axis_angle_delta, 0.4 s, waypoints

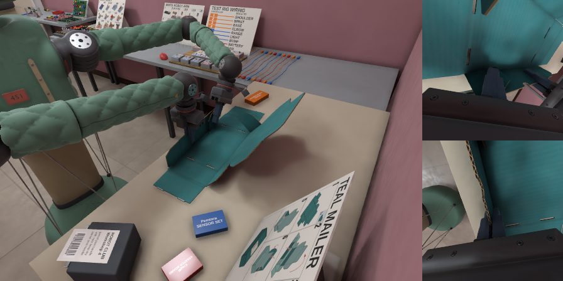R 618 335 38, 0 0 -100, 98 21 0, 3. L 608 476 43, 9 -55 -83, 20 -81 55, 0. Base. Camera 1189 -93 586, -57 53 -62, 71 70 -6

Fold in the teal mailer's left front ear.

right position: -0.1 0.0 -0.1; rotation: -0.72 0.24 0.65 0.4; gripper: 0.0
left position: 3.6 4.0 5.3; rotation: 0.99 0.10 -0.02 18.9; gripper: 1.6
base: 0.0 0.0 0.0
